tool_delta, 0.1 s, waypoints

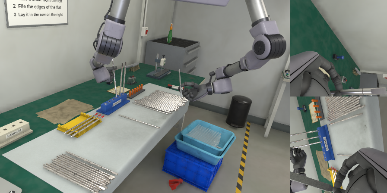R 222 394 1150, -96 -23 -18, -29 84 45, 0, tips 16 34 109, 21 52 110, 5 45 62, -12 43 55, -28 40 51. L -142 408 1410, 56 -18 80, 57 -62 -54, 0, tips 14 -37 108, 21 -53 109, 5 -45 63, -12 -43 56, -28 -40 51. Base. Camera 646, 4 38 93, 99 -11 0

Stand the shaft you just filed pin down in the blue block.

R500500500500500500501t503512494i499488491m500500500r500500501l500500501 L495498499500499500500t504491497i499512491m500500500r500500500l500500500 B500500500
